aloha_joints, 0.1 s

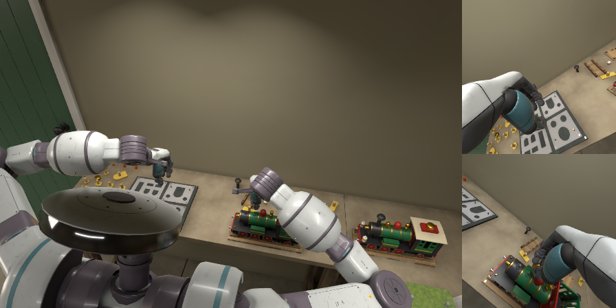R joints 77 59 -42 134 53 -89 50, 611 -215 184, 1 -1 -100, 99 16 1, 5, tips 21 44 153, 34 68 155, 10 70 155. L joints 125 57 -87 135 64 -86 77, 599 150 256, 0 0 -100, -100 1 0, 26, tips 21 -34 153, 34 -81 155, 9 -81 154. Torso joints 443. Base. Camera -211 -284 1115, 75 15 -64, 21 -98 1
[2.182, 1.001, -1.513, 2.348, 1.123, -1.494, 1.346, 0.22, 0.021, -0.034, 0.153, 0.034, -0.081, 0.155, 0.009, -0.081, 0.154, 1.340, 1.036, -0.737, 2.333, 0.927, -1.548, 0.871, 0.04, 0.021, 0.044, 0.153, 0.034, 0.068, 0.155, 0.010, 0.070, 0.155, 0.443, 0.000, 0.000, 0.000]

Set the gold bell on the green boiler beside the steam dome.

[2.182, 1.001, -1.513, 2.348, 1.123, -1.495, 1.346, 0.22, 0.021, -0.034, 0.153, 0.034, -0.081, 0.155, 0.009, -0.081, 0.154, 1.307, 1.047, -0.740, 2.349, 0.914, -1.522, 0.880, 0.00, 0.022, 0.053, 0.150, 0.033, 0.063, 0.153, 0.009, 0.064, 0.152, 0.443, 0.000, 0.000, 0.000]
